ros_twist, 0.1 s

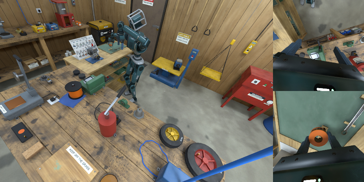R 252 -593 954, 16 -16 -97, -89 41 -22, 58. L 390 357 1351, 0 0 -100, 0 100 0, 110. Base. Camera 802 1532 1887, -37 -62 -69, -90 41 12

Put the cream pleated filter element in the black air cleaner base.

right_twist: {linear: {x: 0.152, y: 0.226, z: -0.019}, angular: {x: -0.37, y: -0.42, z: 0.03}}
right_gripper: {position: 0.053}
left_twist: {linear: {x: 0.000, y: 0.000, z: 0.000}, angular: {x: 0.00, y: 0.00, z: 0.00}}
left_gripper: {position: 0.110}
cmd_vel: {linear: {x: 0.000, y: 0.000}, angular: {z: 0.00}}
